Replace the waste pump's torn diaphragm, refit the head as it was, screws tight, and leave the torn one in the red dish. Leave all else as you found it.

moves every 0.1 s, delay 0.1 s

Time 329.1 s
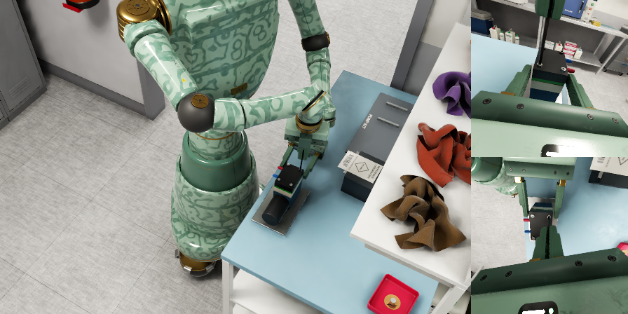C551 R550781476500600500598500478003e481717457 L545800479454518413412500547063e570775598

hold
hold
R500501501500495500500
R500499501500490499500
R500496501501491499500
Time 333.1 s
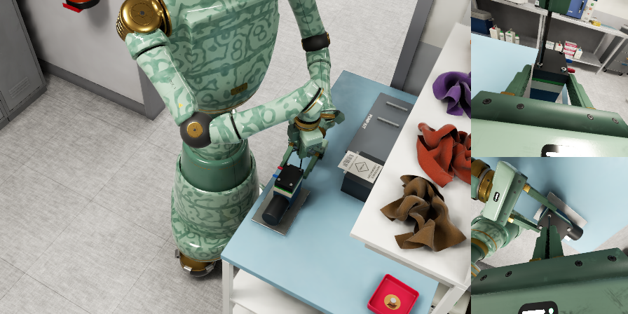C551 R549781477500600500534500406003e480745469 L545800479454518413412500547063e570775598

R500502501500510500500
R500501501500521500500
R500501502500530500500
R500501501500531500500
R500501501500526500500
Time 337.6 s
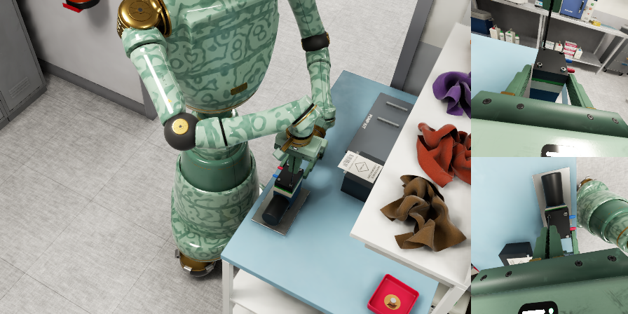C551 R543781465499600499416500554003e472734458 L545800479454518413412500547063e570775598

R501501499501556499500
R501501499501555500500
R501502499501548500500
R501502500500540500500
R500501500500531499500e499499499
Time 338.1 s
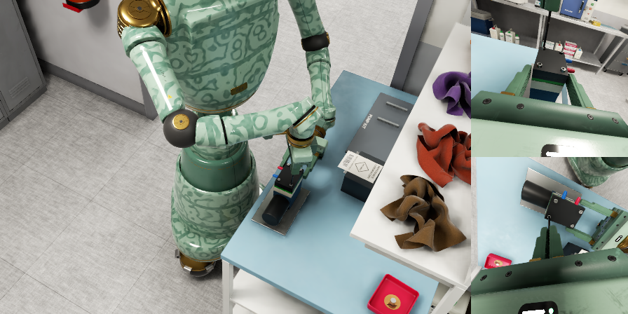C551 R544781464499600500496500600003e472729456 L545800479454518413412500547063e570775598

R500501500500525499500
R500501500501518499500
R501501500501512500500
R501501500500506500500
R500501501500502499500
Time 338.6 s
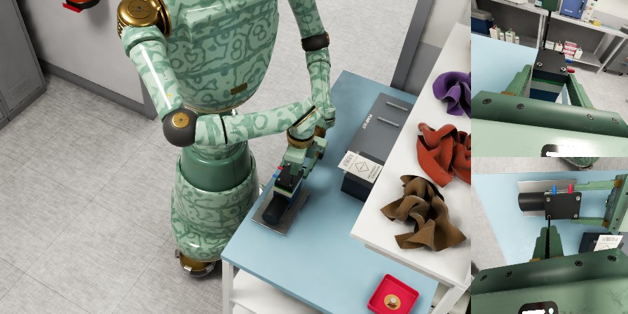C551 R544781463499600500532500595003e472728456 L545800479454518413412500547063e570775598

hold
hold
R501502500501514500500
R500502500501528500500
R500502500500534500500
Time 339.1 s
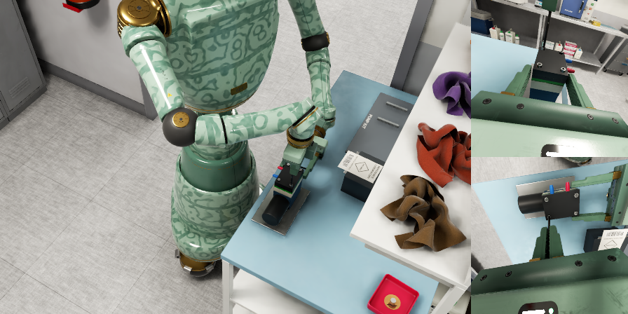C551 R544781463499600500547500588003e472727455 L545800479454518413412500547063e570775598

R500502500500534499500
R499502500501535499500
R499502500501535499500
R499502500500531500500
R500502500500525500500e500500500
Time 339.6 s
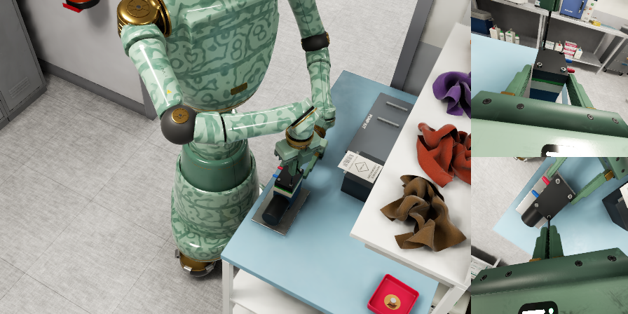C551 R543781463500600500590500543003e472724454 L545800479454518413412500547063e570775598

R500502500501519500500
R500502500501513500500 L500500500
R500502501500506499500
hold
hold
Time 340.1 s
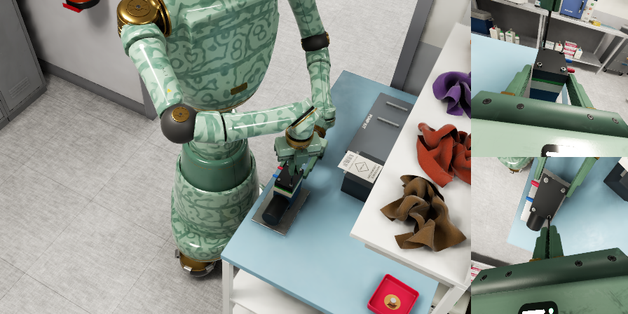C551 R543781463500600499598500519003e472722454 L545800479454518413412500547063e570775598

hold
R500502501501515500500
R499502501501529500500
R499502501500531500500
R499502501500525500500
R499502501501519500500
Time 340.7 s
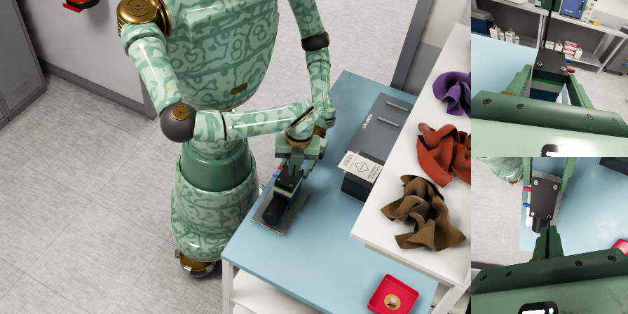C551 R543781463500600499599500488003e472721453 L545800479454518413412500547063e570775598

R500502501501513500500
R500502501500507500500
hold
hold
R500501501501494499500
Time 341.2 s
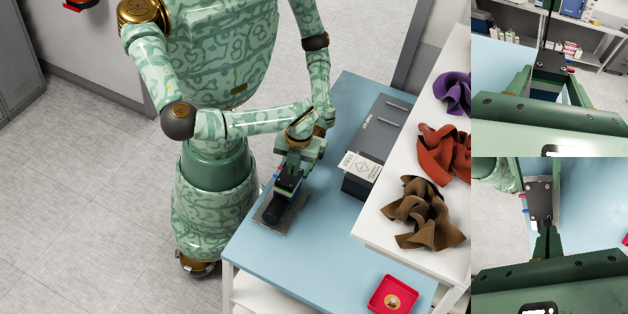C551 R542781463500600499595500468003e472719453 L545800479454518413412500547063e570775598

R500499501500489499500
R500496501500492500500
R501492501500492500500
R501492500500475500500
R501494500500454500500e500509502
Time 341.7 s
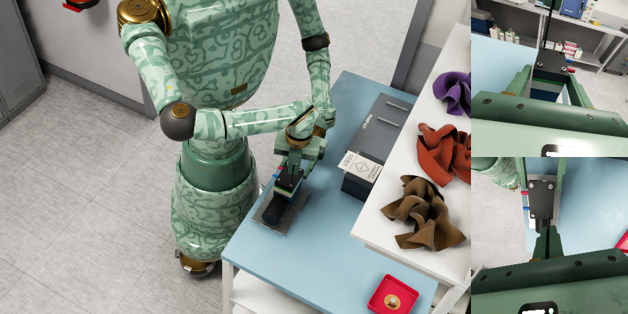C551 R543780463500600500598500480003e472719453 L545800479454518413412500547063e570775598

R501497500500444500500
R502499501500442500500
R502499501500442500500
R501499502499442500500
R500499502499443499500e500513504
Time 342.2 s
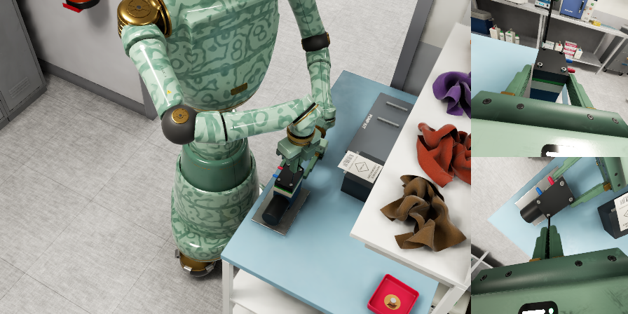C551 R544778463500600500571500570003e472724454 L545800479454518413412500547063e570775598

R500499502499442500500
R500499502499441500500
R500499502500442500500
R499499502500443500500e500512505
R498499502499443500500
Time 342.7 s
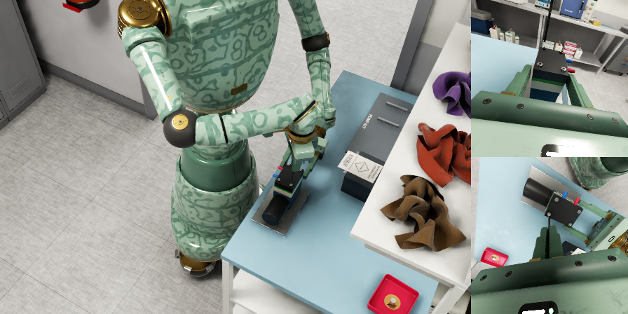C551 R544778464500600500471500596003e472729456 L545800479454518413412500547063e570775598

R498499502499441500500
R498499501499442500500
R498500501500442500500e499513507
R498499501500443500500
R498499500499442500500
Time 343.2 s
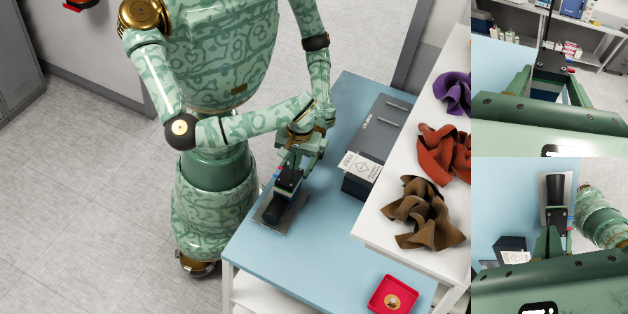C551 R543777465500600500402500520003e472735459 L545800479454518413412500547063e570775598

R498499500499441499500e500513507
R498500499499442499500
R498500499499442500500
R498500499499443500500e500505503
R499500499500442500500
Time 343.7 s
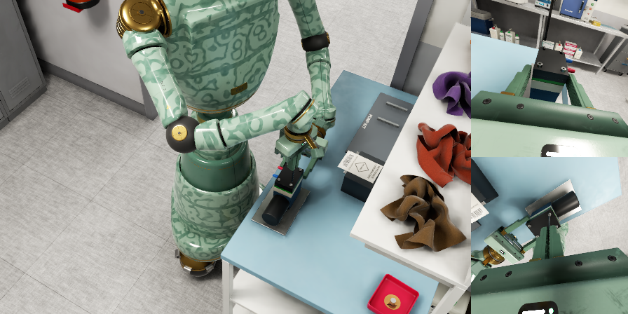C551 R542777465500600500436500423003e472741462 L545800479454518413412500547063e570775598

R499500498500442500500e500500499
R500500499499446500500
R500499499499466500500
R500499500500487500500
hold
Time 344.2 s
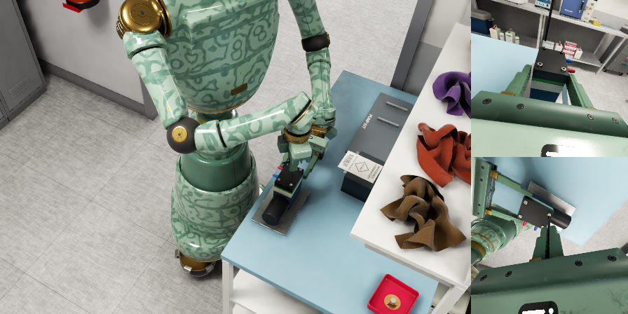C551 R542777464500600500525499403003e472743463 L545800479454518413412500547063e570775598

hold
R499505500500501500500
R499510500500502500500
R500510500
R500507501500501500500
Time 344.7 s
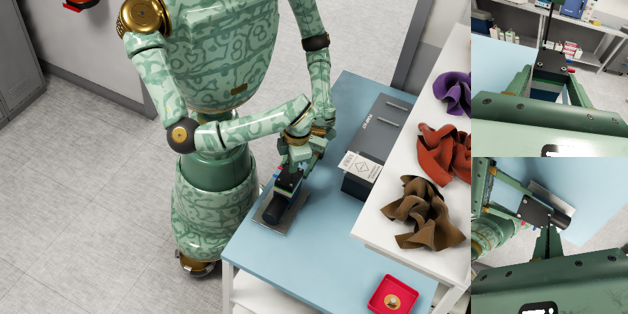C551 R542780464500600500525500403003e472744464 L545800479454518413412500547063e570775598

R500504501500504500500
R500502501500510500500
R500501501501521500500
R500501501501531500500
R500501501500531500500e498498498
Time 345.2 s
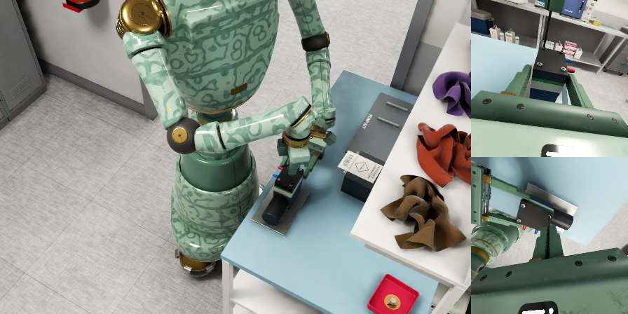C551 R542781464500600500509500400003e472745464 L545800479454518413412500547063e570775598

R500501501500526500500
R499501501500519499500
R499501501500515499500
hold
R500501501500504500500
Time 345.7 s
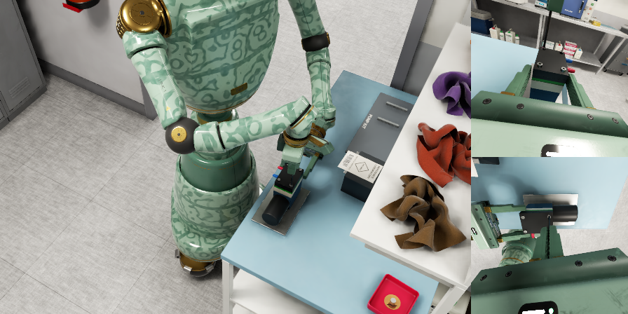C551 R542781464500600500469500405003e472743463 L545800479454518413412500547063e570775598

hold
hold
R500501501500509499500
R500501501500516500500
R500501501501516500500
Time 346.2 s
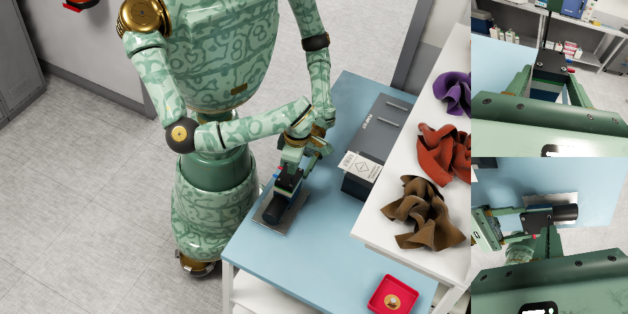C551 R542781465500600500463500407003e472743463 L545800479454518413412500547063e570775598

R500501501500512499500
R499501501500507499500
hold
hold
R500501501500512500500
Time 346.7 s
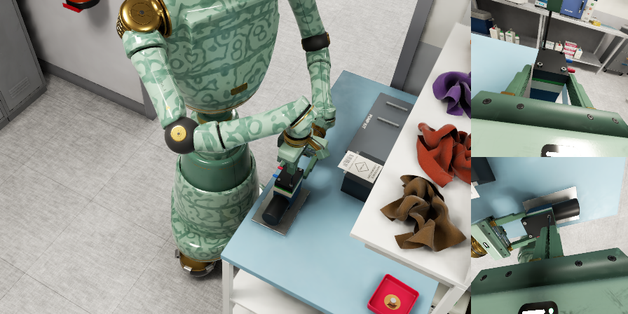C551 R542781465500600500448500414003e471742462 L545800479454518413412500547063e570775598

R500501501500521500500
R500501501500519500500
R500501501500514500500
R500501501500509500500
hold
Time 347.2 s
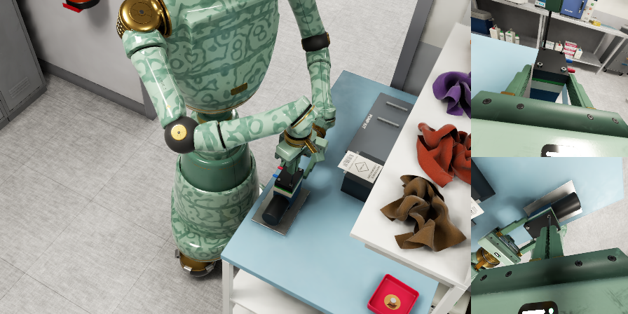C551 R542781465500600500430500429003e471740461 L545800479454518413412500547063e570775598

hold
R499501500500493500500e500506503
R499501500500485500500
R499500500500488500500
R499498500
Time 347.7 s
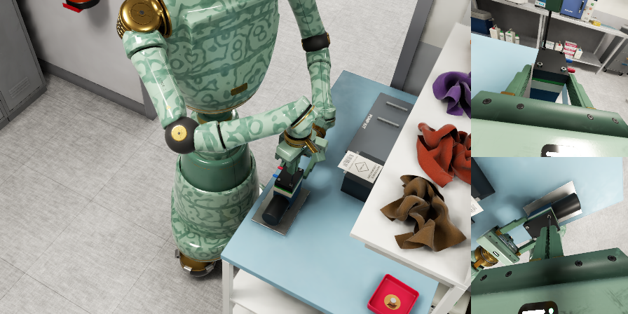C551 R542781465500600500435500424003e472742462 L545800479454518413412500547063e571776598

R500495501
R500492503500496500500
R498492512500475500500
R497492523500453500500
R497494534499444499500
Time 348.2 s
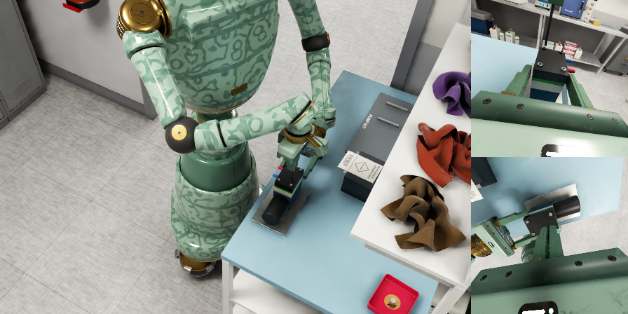C551 R542779467500600500452500412003e472741461 L545800479454518413412500547063e571775598

R497496539499441499500
R498498528500441500500e505500504
R499499515500445501500e504498501
R500500504500467500500e502500501
R500500501501488500500e500501501
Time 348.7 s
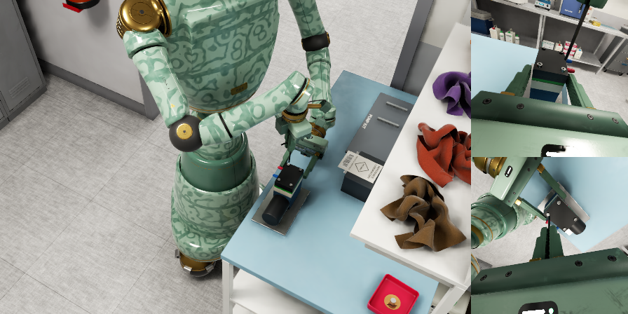C551 R541777482500600500553500415003e474742464 L545800479454518413412500547063e570775598

hold
hold
R500505500499501500500
R500510500499502500500
R499511500
